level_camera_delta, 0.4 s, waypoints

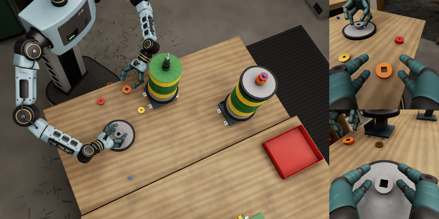R -102 1539 470, 60 50 62, 72 0 -70, 51, tips 19 -33 131, 19 34 131, -19 34 131, -19 -34 131. L -64 1523 742, -50 50 -71, -82 0 58, 58, tips 19 37 131, 19 -37 131, -19 -37 131, -19 37 131. Base. Camera 1589, 8 93 36, 100 -8 0

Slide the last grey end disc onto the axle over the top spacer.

R501507501500500500477t500510500i500489500m500489500r500511500 L500500500500500500501t500500500i500499500m500500500r500500500 B500500500
